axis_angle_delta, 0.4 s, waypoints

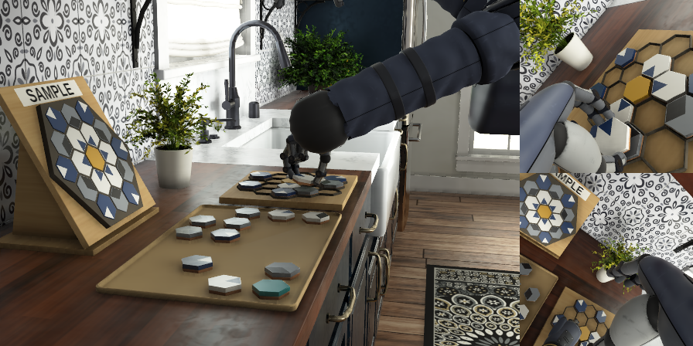R 440 34 1329, 0 0 -100, 100 0 0, 96, tips 15 -12 123, 21 106 124, 4 106 125, -13 107 122, -28 104 102. L 457 -37 973, 14 -5 -99, -92 35 -15, 41, tips 16 -18 124, 24 -74 125, 6 -74 125, -10 -42 56, -22 -42 51. Camera 148 1341 1283, 28 -94 -21, -96 -28 0

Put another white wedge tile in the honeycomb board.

right position: 0.0 0.0 0.0
left position: -0.1 -5.2 -0.3; rotation: -0.11 -0.12 -0.99 6.8; gripper: 2.7; thumb: 0.0 -1.2 -0.2; index: -0.1 0.7 -0.1; middle: 0.0 0.6 -0.2; ring: 0.0 -0.1 0.0; little: 0.0 0.0 0.0
